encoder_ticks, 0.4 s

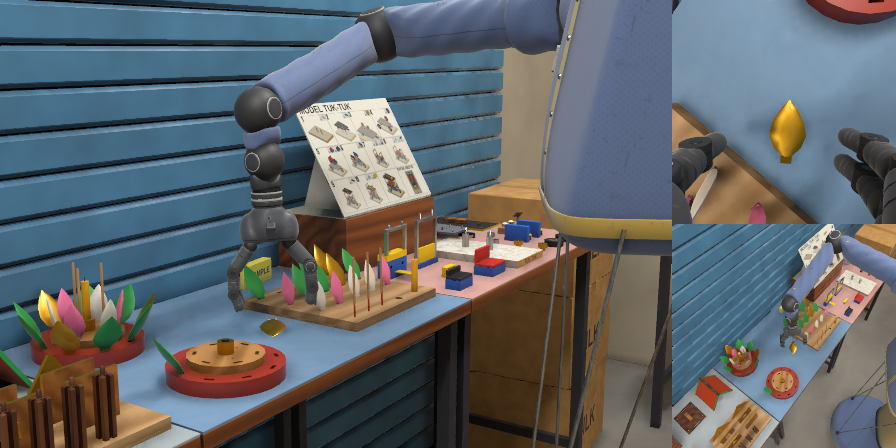R joints 89 45 -110 111 -70 -5 141, 660 -244 47, -5 4 -100, 97 23 -4, 115, tips 0 -72 177, 15 66 178, -15 66 178. Torso joints 810. Base. Camera 274 1370 503, 16 -97 -19, -99 -16 -1
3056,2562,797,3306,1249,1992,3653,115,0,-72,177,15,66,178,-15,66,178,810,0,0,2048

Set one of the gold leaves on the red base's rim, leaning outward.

3057,2562,796,3306,1249,1992,3654,88,0,-59,177,15,48,178,-15,48,178,809,0,0,2048
